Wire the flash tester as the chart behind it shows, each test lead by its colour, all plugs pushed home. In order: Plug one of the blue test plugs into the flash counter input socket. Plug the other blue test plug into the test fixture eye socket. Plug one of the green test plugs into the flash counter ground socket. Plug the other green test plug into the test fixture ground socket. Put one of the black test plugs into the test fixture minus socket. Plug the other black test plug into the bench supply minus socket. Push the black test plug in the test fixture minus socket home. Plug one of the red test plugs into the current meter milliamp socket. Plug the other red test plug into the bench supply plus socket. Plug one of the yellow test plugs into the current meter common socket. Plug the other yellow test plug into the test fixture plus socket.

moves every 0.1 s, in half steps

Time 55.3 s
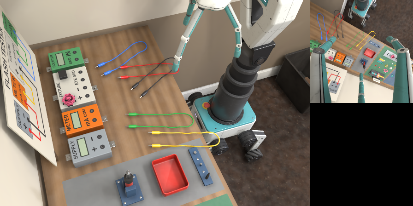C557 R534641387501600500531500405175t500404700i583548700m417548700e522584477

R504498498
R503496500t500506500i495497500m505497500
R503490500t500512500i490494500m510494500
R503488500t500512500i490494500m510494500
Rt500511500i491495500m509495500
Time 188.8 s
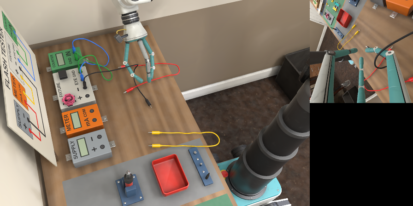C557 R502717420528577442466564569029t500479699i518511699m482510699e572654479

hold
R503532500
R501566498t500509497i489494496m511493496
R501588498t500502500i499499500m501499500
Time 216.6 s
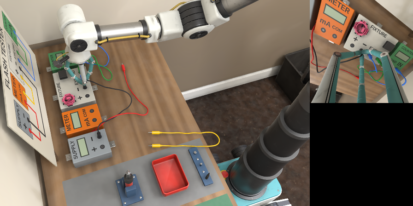C557 R444726420497600500466499594000t500496699i506502699m494506699e537656430

hold
R506516502t500520492i475487488m525484489e496496505
R503500500
R503498500t500512495i483492492m516488493
R503498500t500496499i499501498m501498498
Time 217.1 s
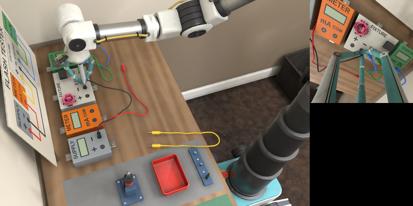C557 R444725420499600500466499594000t500495699i506501699m493505699e536656431

Rt500485500i511509500m490504500
Rt500484501i513511501m488506501
Rm489506502
Ri504502501m496502501
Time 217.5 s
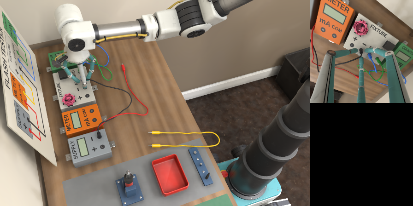C557 R444726420499600500466500594029t500479699i518511699m482510699e536656431

Rt500500501
R504492498t500501500
R504470495i499500500
R508440493
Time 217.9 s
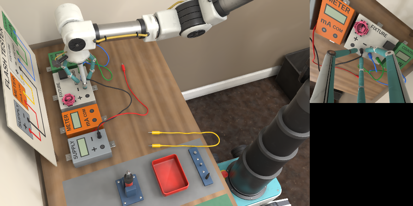C557 R444724420499600500466499594029t500480700i519511700m482511700e536656431

R514412491500502503500
R531406486499504504500
R561432475498506509500
R592468464498510513500t500501500i498499500m502499500
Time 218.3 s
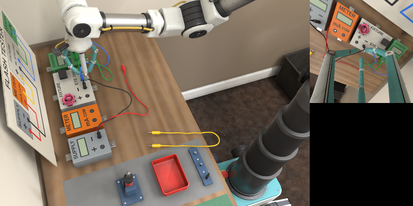C557 R449710417496600500468499595029t500480700i518511700m482511700e540659433

R612498457498512516500t500506499i493495498m507496498e606576512
R617512453497514518500t500501500i499499500m502499500e616572509
R616520455495512516500
R615522453495512516500
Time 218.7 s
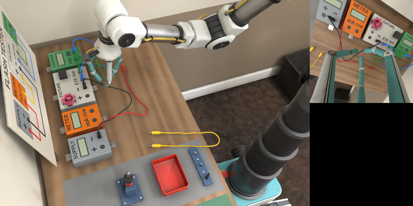C557 R468711409484599499476498597023t500482699i515509700m485509699e561673434

R615522453495512516500
R615520453495512516500
R615522453495512516500e632530496
R611526455494512515500e630520500
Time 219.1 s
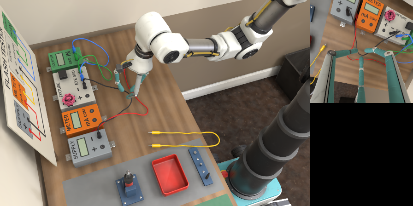C557 R488715401473596497483498599025t500481700i516509700m484509699e586681433

R588540463496510512500e612512501
R558556473497506508500e582504501
R525564484e548500503
R504560491e522500504
